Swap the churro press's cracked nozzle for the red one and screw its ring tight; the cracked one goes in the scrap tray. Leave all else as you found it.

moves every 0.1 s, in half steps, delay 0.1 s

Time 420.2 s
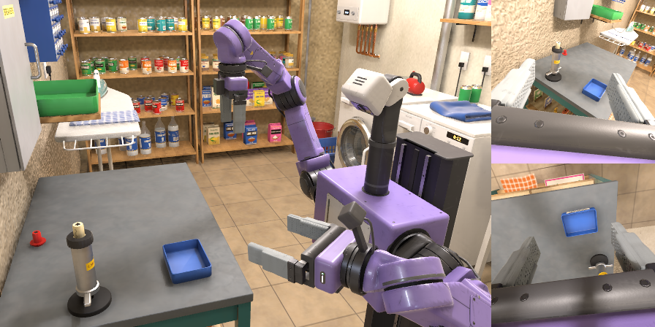C522 R491579510500600500535500406094e534569567 L510587390422507563563497578094e621631363

hold
R500496500 L500496500
R500484500e500484500 L500484500e500484500
R500468500e499466502 L500466500e500466500
R500450500e500450500 L500450500e500450500
R501438503e509442491 L501438503e498442499
R499436502e512442488 L499438502e496444498
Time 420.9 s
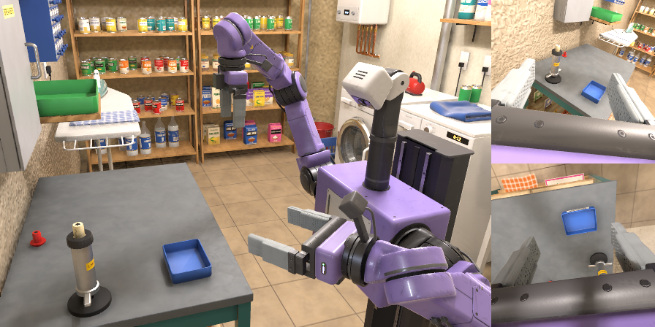C522 R491573510500600500535500406094e534562567 L510580390422507563563497578094e621623363

R500442500e505446494 L500444500e498446499
R500448500e501448498 L501448498e500450500
R500450500e500450500 L500448500e500450500
R500450500e499450502 L500450500e500450500
R502448501e500450500 L500450500e500450500
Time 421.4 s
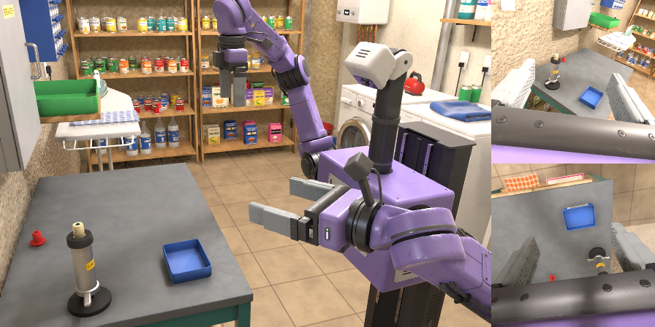C522 R491560510500600500535500406094e535550566 L510568390422507563563497578094e620612363

R500454500e495452506 L500454500e502452501
R500464500e487460514 L500464500e504458500
hold
hold
L499500502
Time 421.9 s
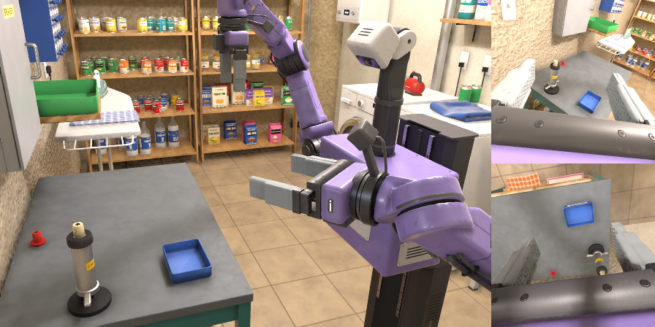C522 R491552510500600500535500406094e533542568 L510560390422507563563497578094e621604363

hold
hold
hold
hold
B500500496
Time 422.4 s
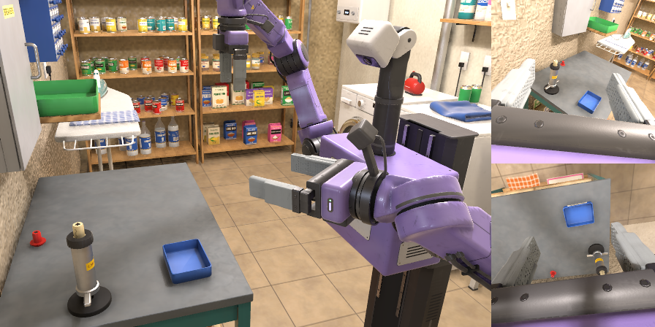C522 R491552510500600500535500406094e533543567 L510560391422507563563497578094e621604363

B500500490
B500500481
B500500473
R500500504 B500500465
B500500458
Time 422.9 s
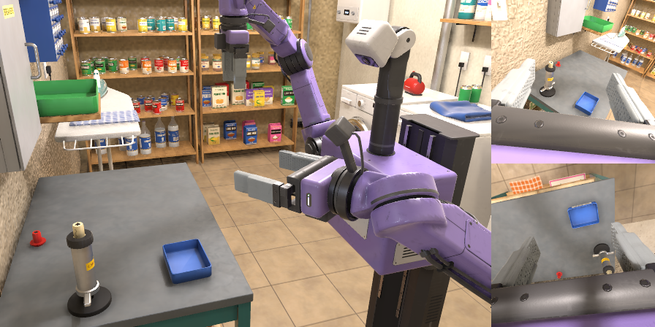C522 R493552518500600500528500404094e539543572 L502560397427507568568497573094e611604362

L499500502 B500500451
B500500445
L497500503 B500500439
B500500433
R500498502 B500500428
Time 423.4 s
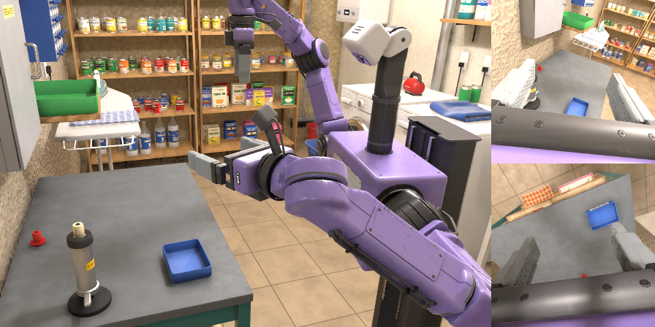C522 R499552538500600500508500400094e555543582 L484560418442507581581497558094e584604362

B500500424
B500500420
R502500500 B500500417
B500500414
B500500412
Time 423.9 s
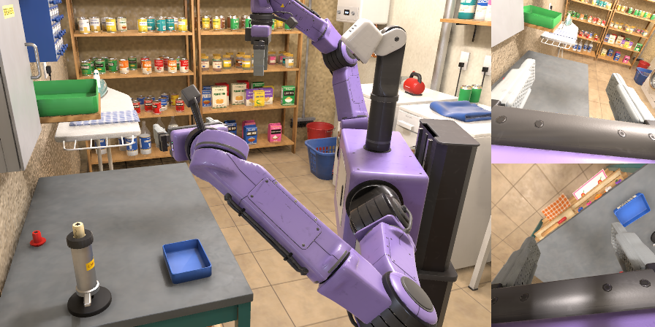C522 R515552564500600500480500402094e581542590 L466560453468507594594497533094e546604371

B500500411
B500500411
B500500411
B500500412
B500500414
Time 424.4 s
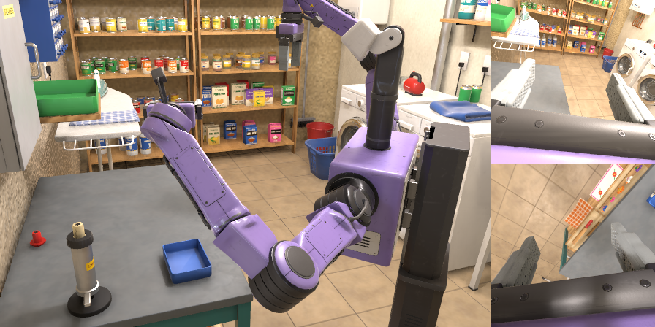C522 R540552587500600500450500413094e611542590 L459560496499507600600497502094e509604393

B500500417
B500500420
B500500424
B500500428
B500500433
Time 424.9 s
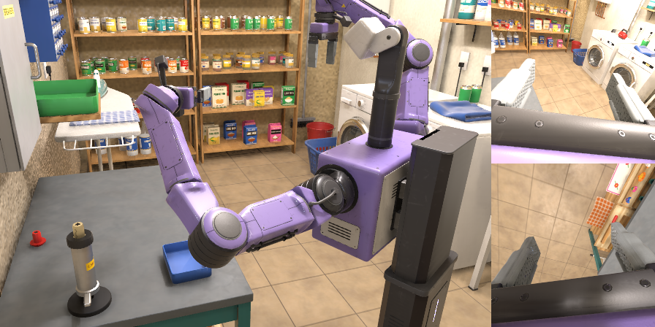C522 R567552599500600500428500431094e636542583 L464560534526507596596497474094e484604421

B500500439
B500500446
B500500452
L500498497 B500500459
B500500466
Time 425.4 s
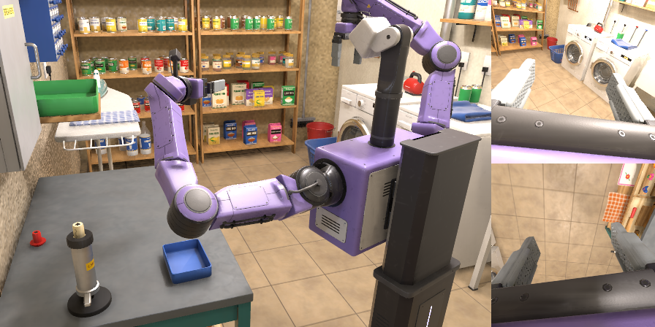C522 R587552603500600500416500445094e651542574 L474560559544507589590497456094e471604444

R498500499 B500500474
L500500497 B500500482
R497500501 L498500496 B500500490
B503500496
L498500499 B512500496
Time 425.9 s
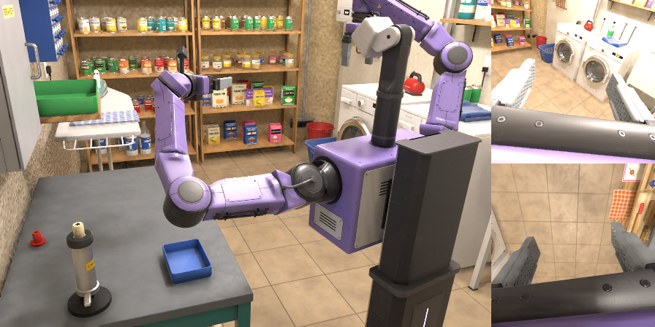C522 R593552603500600500413500450094e656542571 L477560565549507587587497451094e468604451

B526500493
B541500488
B553499485
B560499482
B563499482
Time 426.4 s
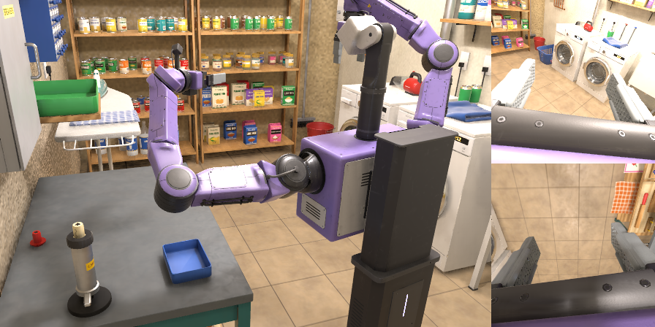C522 R587552622500600500411500454094e649542587 L470560589553507585585497447094e456604476

B561499483
B555499484
B546499487
B533500491
B518500495
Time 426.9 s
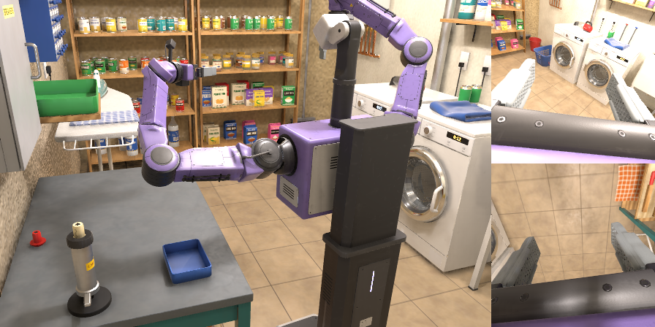C522 R581553646500600500409500459094e641542607 L462560620557507582582497443094e443604506

R503496490 B506500501
B501500507
B500500514
B501500522
B502500529
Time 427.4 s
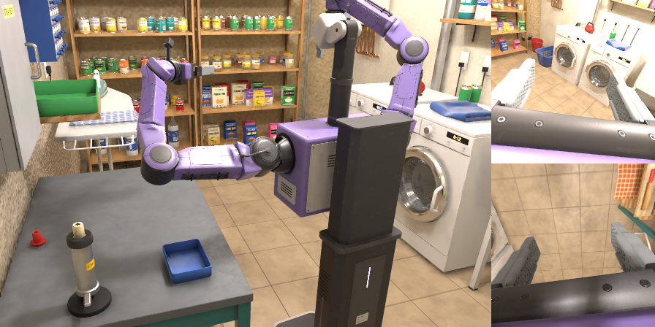C522 R577552647500600500410500456094e638542610 L460560616555507583584497445094e443604503

R497500501 L498502499 B503500537
B503500543
B503500550
R498500499 L498498499 B504500555
B505500561
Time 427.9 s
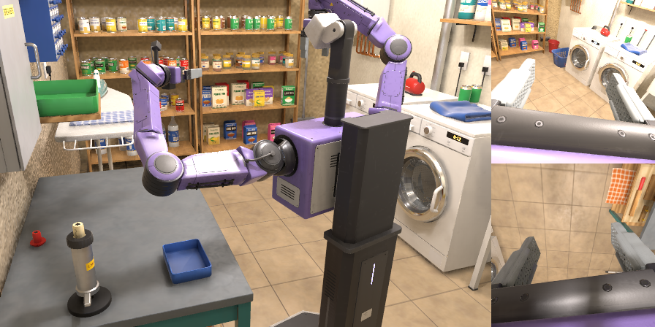C522 R559552647500600500418500442094e625542621 L448560598541507591591497459094e450604484

L497500500 B505500566
B505500572
B506500576
B506500580
L502500499 B506500583
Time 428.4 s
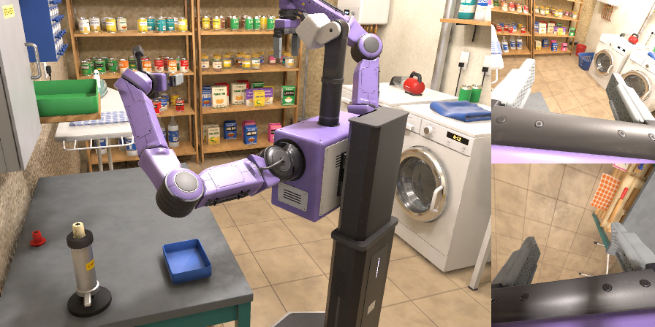C522 R531552642500600500436500423094e601542634 L436560567516507598599497484094e467604457

B506500585
B507501587
B507501589
R499500498 B507501591
B507501590
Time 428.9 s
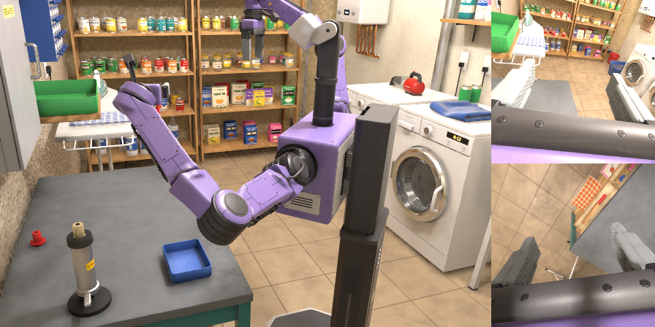C522 R500552627500600500462500407094e570542640 L433560526485507599599497515094e496604431

B507501590
B506501589
B506501588
B506501585
B506501582
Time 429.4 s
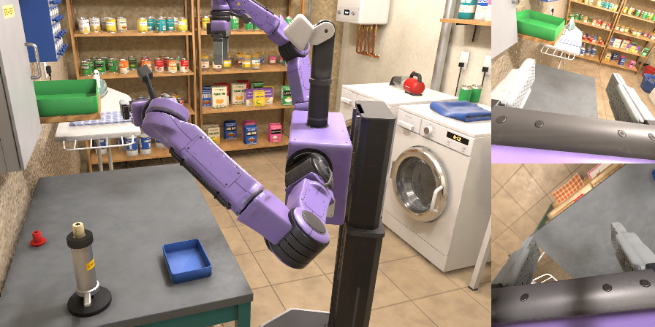C522 R475552602500600500493500400094e537542637 L443560485455507589589497545094e533604415

B506501578
B506501574
B505500569
B505500565
R502498502 B504500560
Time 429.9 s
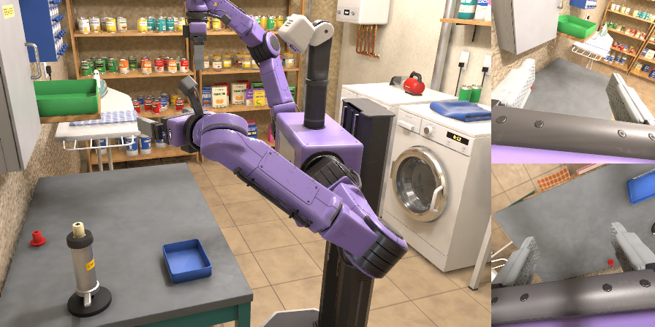C522 R461552577500600500519500402094e512542626 L460560456434507575575497566094e565604411

B504500554
L498500501 B503500547
R501500503 B503500541
B503500535
B502500527
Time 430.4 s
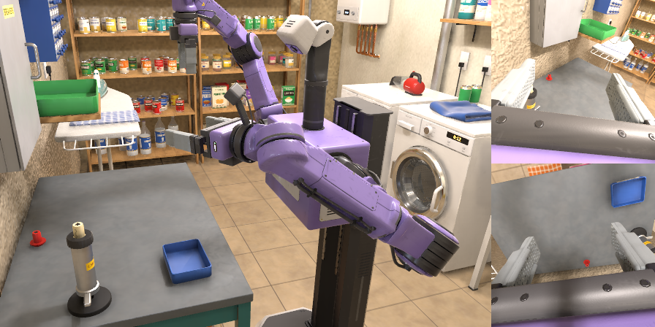C522 R456552560500600500535500406094e498542616 L474560440423507563563497578094e585604413

R499500502 L499500502 B501500520
B501500512
L500498504
hold
hold
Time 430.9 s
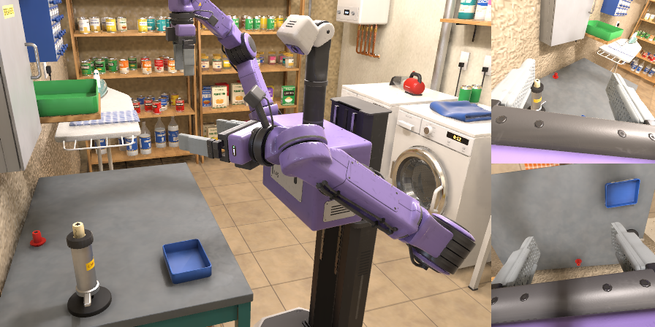C522 R455552555500600500538500408094e495542614 L478560436420507560560497580094e590604413

hold
R502500501 L500500500
hold
hold
hold
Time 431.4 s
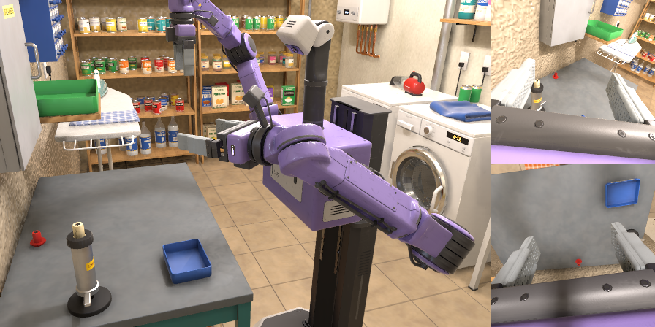C522 R455552556500600500538500408094e495542614 L478560436420507560560497580094e590604413

hold
R501514489497504492486 L495504502500498496486
R500532478495510484500 L488510505497496492500
R497554465490516475500 L479516510495492487500
R494564457486522471500 L473520514495492482500
R495570451483524467500e439536515 L471524514495490479500
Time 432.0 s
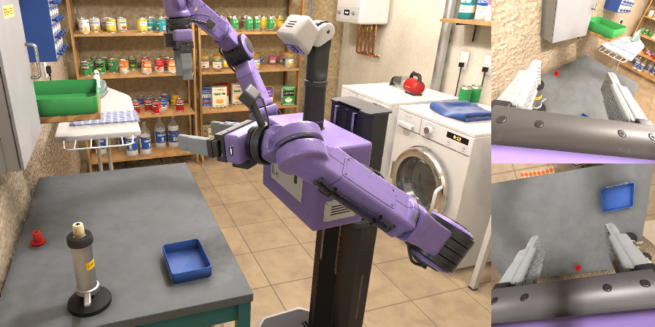C522 R455559551510599496532493405080e489545615 L476562437419512557557495582080e589602413

R495572446483526467500e442538514 L471528514494488477500
R496572445483528467500e446540514 L471530514492486476500
R494572444482530469500 L471530514492486476500
R492572445479530470500 L471530514492488476500
R490570444478530471500 L470530516492488476500
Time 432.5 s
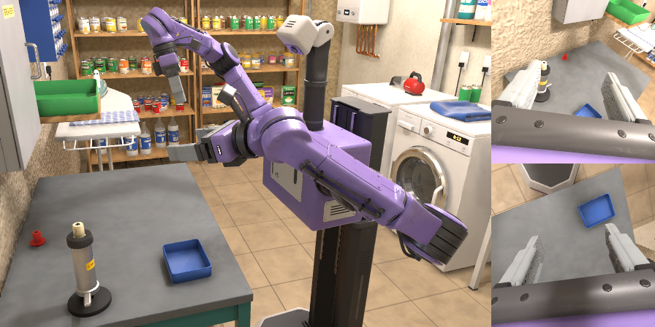C522 R454575539531593479507476403080e478554618 L469568441418530549548490587080e584597413

R488570443478530471500 L470530516493488474500
R486568442480532472500 L471532514493486474500
R486568442479534474500 L473532514492486476500
R486566442478534476500e472538520 L474532512492486476500
R485564444478534478500 L476532513492488476500
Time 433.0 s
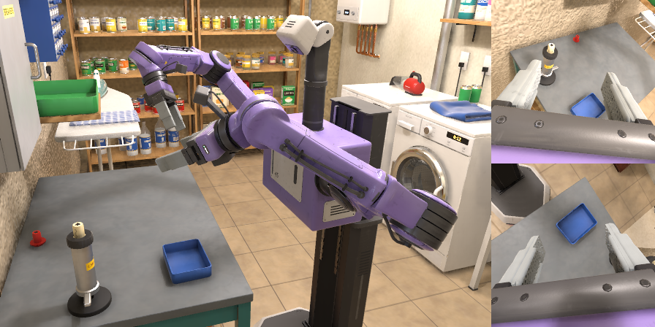C522 R451590526542580457478463410080e471561621 L462575444421548538537487592080e578589413

R481562444477534480500 L476532513492488476500
R479562443477536480500 L475534514492488476500
R479560443477536480500 L476534513493488474500
R478558445476536481500 L476532513495488475500
R477556446475538483500 L477534511492486476500
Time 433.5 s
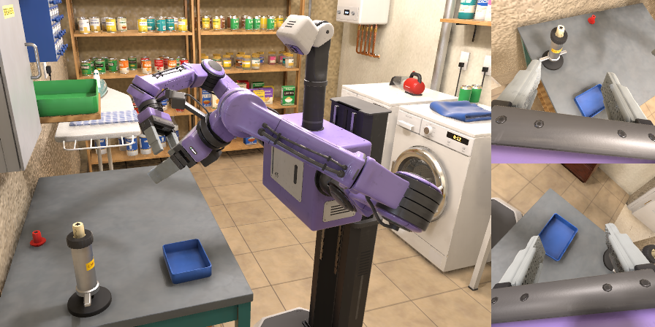C522 R447604513540563434449455426080e466568623 L457583447429564528526486596080e570581415

R477556446475538483500 L478534514492486476500
R476554448475538483500 L479534512492486476500
R476552448477538484500 L480534513493488474500
R474550449477538484500 L479536510492488476500
R473548451476538486500 L479536510492488476500
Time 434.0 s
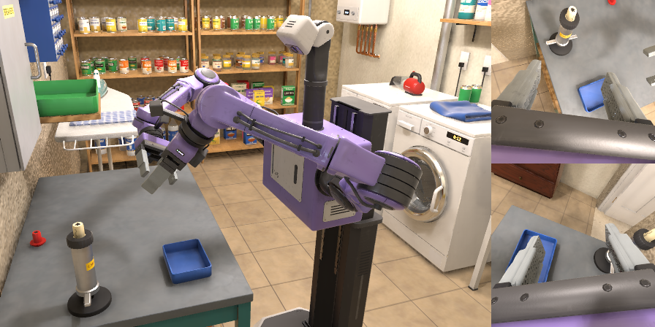C522 R442616501525545414426452453080e461577624 L452590449441578518513488598080e561572420

R472546453476538486500 L481536511494488477500
R471544455476538486500 L481536511494488477500
R471542455478538487500 L483536512492488476500
R472542457478540487500 L482536509492486476500
R472540457478540487500 L483536512493488474500
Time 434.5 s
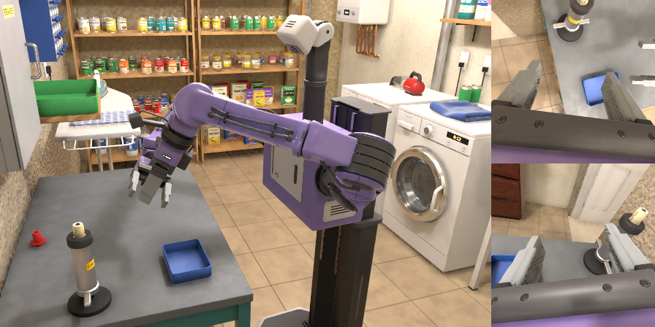C522 R436626491503527404412456484080e454593622 L447599452455589508502492600080e550566426

R470538461477540484500 L484536510494488477500
R469536463477540484500 L486534511494488477500
R469534464478540485500e500640473 L488530507494490481500
R470534465478540487500e509632464 L490526506494490481500
R470530465478540487500 L493522505495492484500
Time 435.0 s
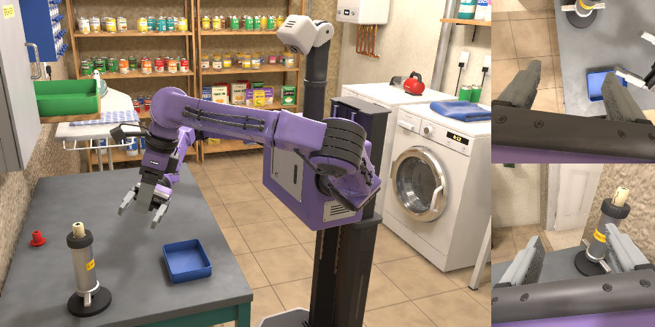C522 R430635482477513404408466518080e452622617 L444606454471596500492498600080e540563433

R469530467477540484500 L493520505495494487500
R470528470478540482500 L494518504496496489500
R470530470479540483500 L495514502497504492500
R472528471481540484500 L497508501489542495500
R474526472481538484500 L499504502482586496500
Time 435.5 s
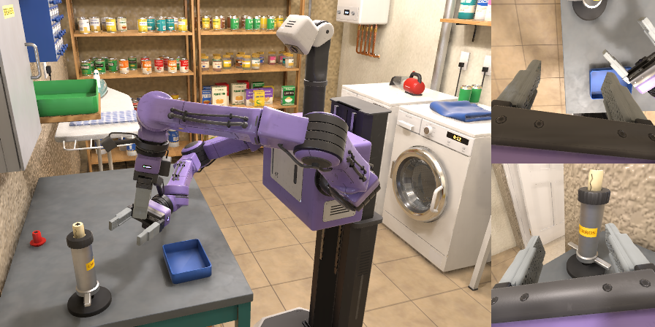C522 R423641475450503414415483549080e457643605 L442610455480598496491502600080e535563436

R477522475483534485500 L502500501476618495500
R481518480485530486500 L502498501474630494500
R486514484489524490500 L500498500474632494500
R490510488493518492500 L500500500476624495500
R494508495496512496500 L500500500484586497500
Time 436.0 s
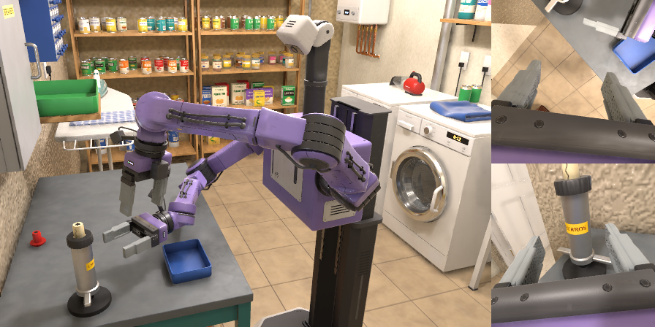C522 R418646470431500427427498569080e462651593 L443611455481598496572517567080e534563436

L500500500491544500500
hold
R500498500
hold
hold
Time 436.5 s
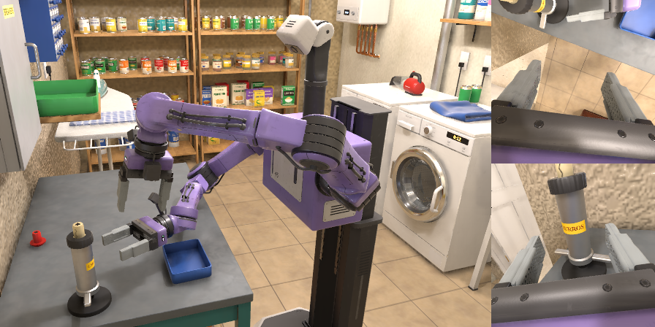C522 R417647470429500430430500571080e463652592 L442611455480598496588520543080e534563436

hold
R483506485
R466514470e504502464
R445518448
R436520439
R434512439
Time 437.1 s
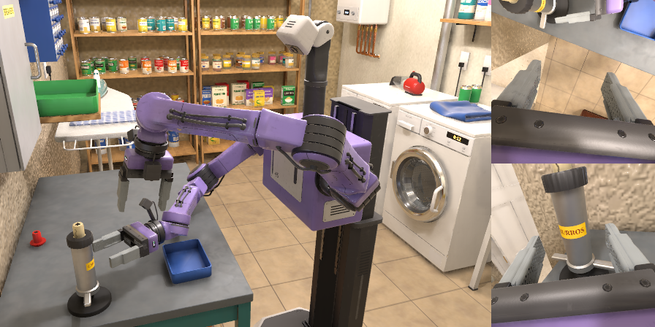C522 R409649462429500430430500571080e463651583 L442611455480598496588520543080e535564436

R442506445
R454502457
R465500467
R478500480
hold
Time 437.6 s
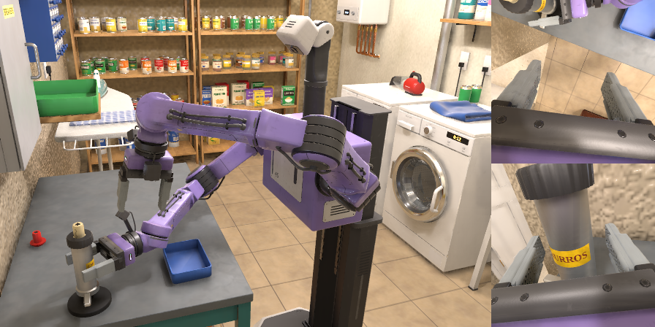C522 R399650452429500430430500571080e464646571 L442611455480598496588520543080e535564436

hold
hold
R500500500500500500460
R500500500500500500460
R500500500500500500460
R500500500500500500460
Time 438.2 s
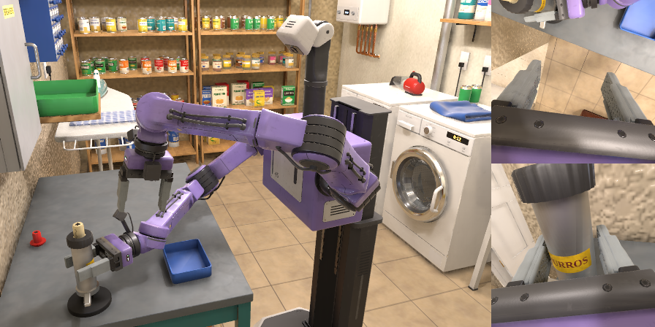C522 R399650452429500430430500571050e464646570 L442611455480598496588520543080e534564436

R500496500500500500490
R502478501500500500490
R503454504500500500490
R514426518
R528414538e472484548
R548430566
